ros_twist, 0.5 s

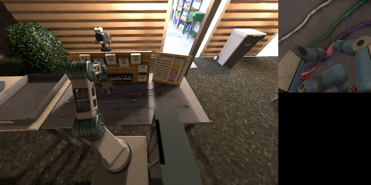R 218 -523 52, -5 0 -100, 15 -99 -1, 2, tips 0 -10 157, 33 0 158, 0 11 156, 24 0 99. Base. Head -90 48. Camera -60 84 726, 0 -67 -74, -100 0 0

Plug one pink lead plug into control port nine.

twist: {linear: {x: 0.000, y: 0.000, z: 0.000}, angular: {x: 0.00, y: 0.00, z: 0.00}}
gripper: {position: 0.000}
thumb: {thumb_x: 0.000, thumb_y: 0.000, thumb_z: 0.000}
index: {index_x: -0.007, index_y: 0.000, index_z: -0.003}
middle: {middle_x: 0.000, middle_y: 0.000, middle_z: 0.000}
ring: {ring_x: 0.000, ring_y: 0.000, ring_z: 0.000}
cmd_vel: {linear: {x: 0.000, y: 0.000}, angular: {z: 0.000}}
head: {pan: 0.00, tilt: 0.00}
